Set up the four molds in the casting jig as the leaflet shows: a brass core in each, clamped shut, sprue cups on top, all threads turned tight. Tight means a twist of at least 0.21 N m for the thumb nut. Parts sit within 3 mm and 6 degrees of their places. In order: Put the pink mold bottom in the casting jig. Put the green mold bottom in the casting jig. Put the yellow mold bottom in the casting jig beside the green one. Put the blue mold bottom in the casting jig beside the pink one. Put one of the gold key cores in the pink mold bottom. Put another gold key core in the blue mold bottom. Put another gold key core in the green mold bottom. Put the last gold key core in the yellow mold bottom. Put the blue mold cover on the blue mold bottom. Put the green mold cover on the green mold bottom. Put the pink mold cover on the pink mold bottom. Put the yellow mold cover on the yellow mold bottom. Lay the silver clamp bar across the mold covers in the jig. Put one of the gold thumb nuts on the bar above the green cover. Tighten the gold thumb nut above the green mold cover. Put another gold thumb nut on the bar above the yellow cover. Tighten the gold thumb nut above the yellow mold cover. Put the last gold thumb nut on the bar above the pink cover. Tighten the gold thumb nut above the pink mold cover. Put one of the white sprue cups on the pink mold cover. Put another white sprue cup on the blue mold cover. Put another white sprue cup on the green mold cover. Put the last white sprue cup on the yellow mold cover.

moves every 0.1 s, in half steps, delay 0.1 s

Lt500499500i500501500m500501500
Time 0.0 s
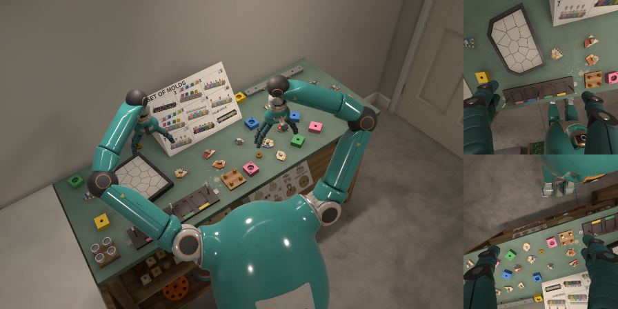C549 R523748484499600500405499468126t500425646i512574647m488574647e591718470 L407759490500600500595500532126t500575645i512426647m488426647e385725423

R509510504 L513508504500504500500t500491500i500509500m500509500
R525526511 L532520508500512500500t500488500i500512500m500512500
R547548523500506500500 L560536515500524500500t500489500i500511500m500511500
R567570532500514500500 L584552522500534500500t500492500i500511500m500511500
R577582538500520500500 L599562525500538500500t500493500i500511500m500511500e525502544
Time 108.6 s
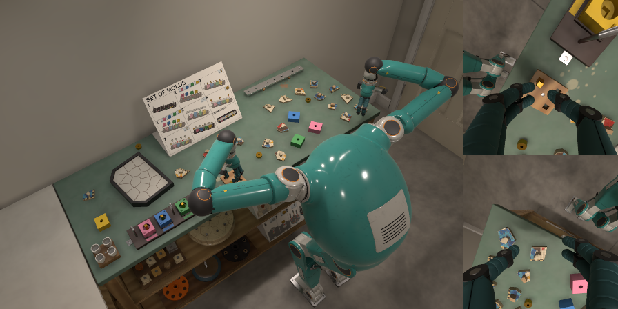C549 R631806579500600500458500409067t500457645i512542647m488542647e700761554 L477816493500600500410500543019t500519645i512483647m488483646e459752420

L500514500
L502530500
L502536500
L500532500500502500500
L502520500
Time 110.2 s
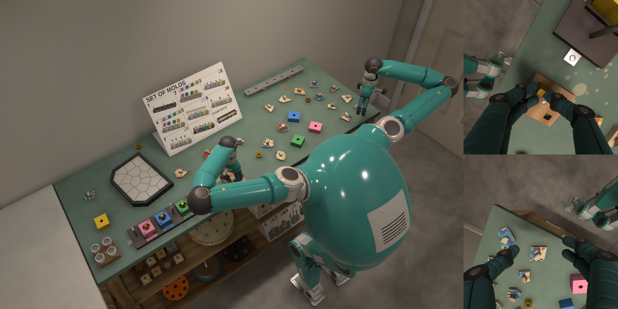C549 R631806579500600500458500409067t500457645i512542647m488542647e700761554 L478825493500600500410500544005t500511646i512488648m488492647e458753422

Lt500496498i500507498m500501499
Lt500491497i500509497m500502498
Lt500490497i500509497m500502498
hold
L500496500t500493497i500510496
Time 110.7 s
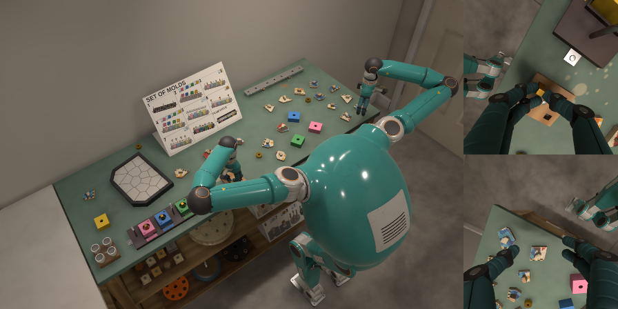C549 R631806579500600500458500409067t500457645i512542647m488542647e700761554 L478825493500600500410500544001t500510645i512488648m488496645e458753422

L500478500
L500454500
L500424500
L500402500
L493406495
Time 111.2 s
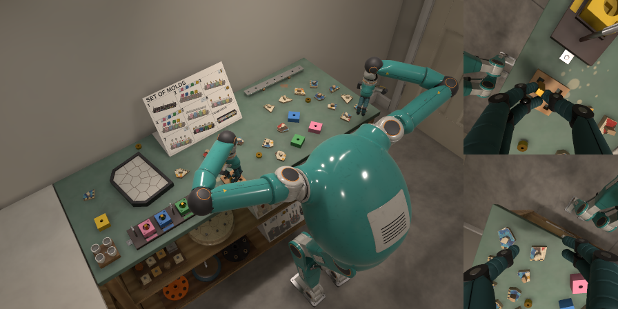C549 R631806579500600500458500409067t500457645i512542647m488542647e700761554 L477812493500600500410500544000t500509645i512488648m488496645e459751420

L482422489
L455450476
L430478465
L411494452e522512449
L402500448500500500500e521516453
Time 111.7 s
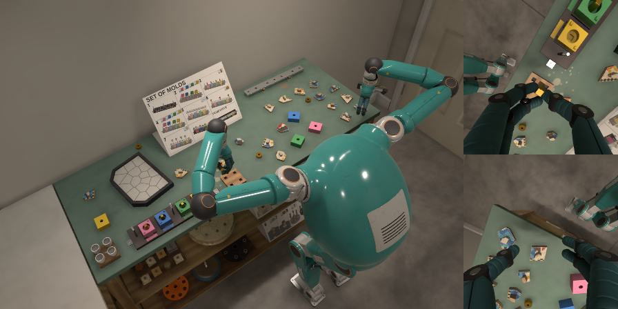C549 R631806579500600500458500409067t500457645i512542647m488542647e700761554 L465797487500600500410500544000t500509645i512488648m488496645e463752412

L404502450
L413512454
L441534469
L466554482
L486558493
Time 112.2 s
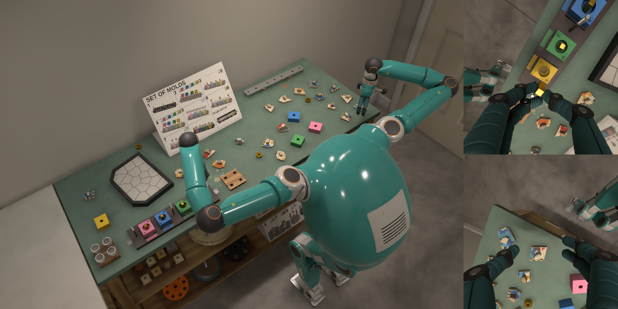C549 R631806579500600500458500409067t500457645i512542647m488542647e700761553 L444802475501600500410501544000t500509645i512488648m488496645e467754405

L498550498
L500528500
L500508500
hold
L500500500t500495498i500511495
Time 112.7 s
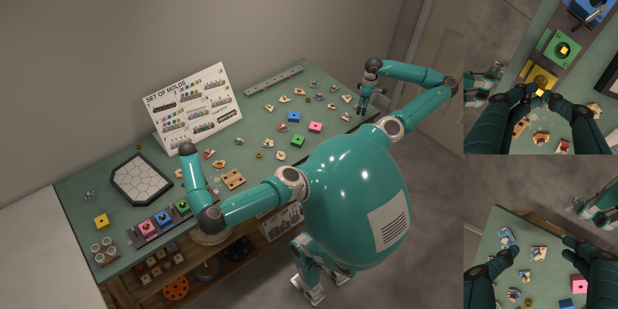C549 R631806579500600500458500409067t500457645i512542647m488542647e700761554 L443811475500600500410500544000t500509645i512488648m488496645e467754404

L500502500
L500512500500498498500
L498522500497496496500
L498528500495494497500
L498526500495496497500
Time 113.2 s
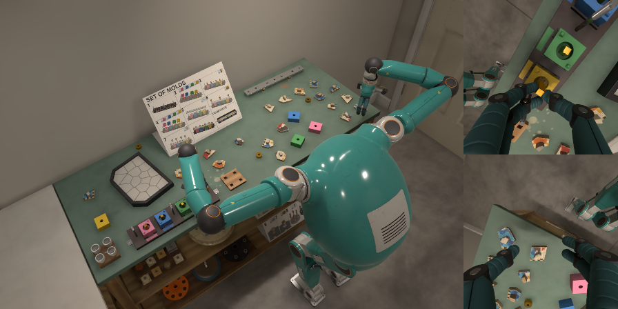C549 R631806579500600500458500409067t500457645i512542647m488542647e700761554 L443815475502600498409503542000t500510645i512488647m488496645e466754405

L500514500498498498500
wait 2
L500500500
hold
L500502502
L500502502
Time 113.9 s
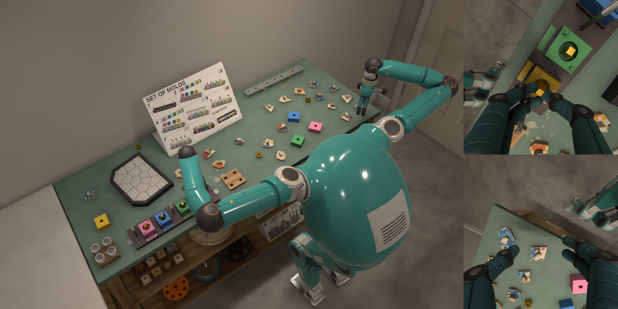C549 R631806579500600500458500409067t500457645i512542647m488542647e700761554 L443817475503600497409504541000t500510645i512488647m488496645e466754406

L500504500
L500506500
L500506500500502500500
L500504500498504500500
L500504500500508500500
